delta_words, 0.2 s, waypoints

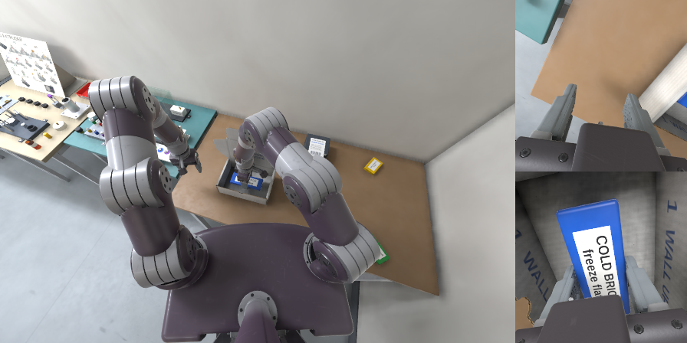R -49 811 409, 1 100 -1, 27 1 96, 57. L -287 723 420, 0 100 0, 100 0 7, 60. Base. Camera 853, 0 87 49, 100 0 0

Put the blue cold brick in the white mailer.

R down 19 tipaway 0 close 10 L right 0 B500500500
